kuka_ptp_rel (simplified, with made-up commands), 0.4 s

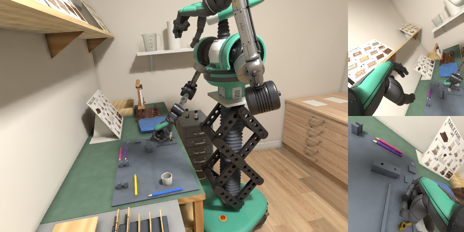R joints 26 22 -68 102 -10 -90 88, 397 -38 772, 3 -2 -100, 93 -37 4, 9, tips 18 29 107, 18 63 108, 6 44 68, -10 40 60, -21 39 55. L joints 30 59 41 120 117 -98 -8, 301 303 1326, 30 -40 -87, -51 70 -50, 57, tips 15 -11 124, 23 -83 126, 6 -82 126, -10 -40 66, -21 -39 59. Torso joints 318. Base. Camera 488 1039 1315, -16 -93 -34, -98 19 -8

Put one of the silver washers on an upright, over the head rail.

R: PTP_REL {A1 0.71, A2 0.41, A3 1.58, A4 4.23, A5 1.14, A6 -3.81, A7 -2.23}
R: GRIP(0.0)
R: SET_middle({middle_x -0.8, middle_y 0.0, middle_z -1.8})
R: SET_ring({ring_x 0.1, ring_y 0.9, ring_z -1.6})
R: SET_little({little_x -0.4, little_y 1.1, little_z -2.0})
L: PTP_REL {A1 0.00, A2 0.01, A3 -0.05, A4 -0.02, A5 -0.02, A6 0.02, A7 -0.03}
